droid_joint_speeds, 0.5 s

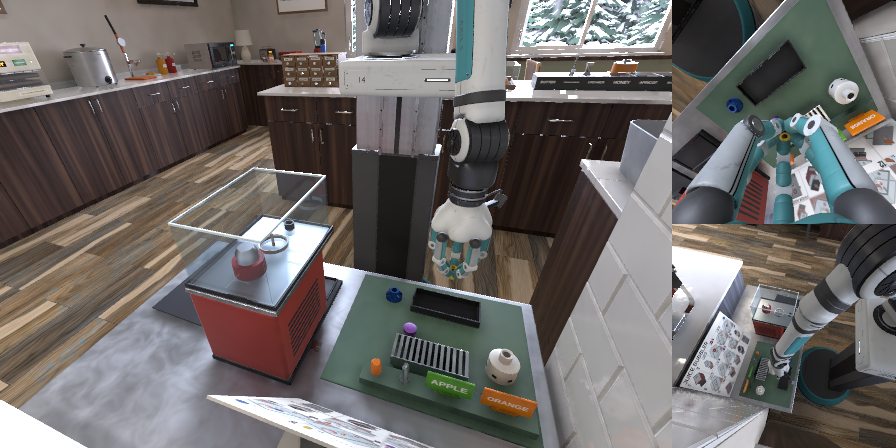R joints -30 52 112 1 16 32, 455 227 171, 0 1 -100, 100 -5 0, 7, tips 0 -11 146, 11 -3 146, 8 10 146, -7 9 146, -10 -3 146. Torso joints 847. Base. Camera 976 197 576, -79 -32 -53, -35 93 -4

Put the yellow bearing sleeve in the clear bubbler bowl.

[0.45, -0.48, 0.27, 0.03, 0.22, -0.46, 1.00, 0.000, 0.000, 0.000, -0.002, 0.000, -0.001, 0.000, 0.000, 0.000, 0.002, 0.002, 0.000, 0.000, 0.000, 0.000, 0.000, 0.000, 0.000, 0.000]
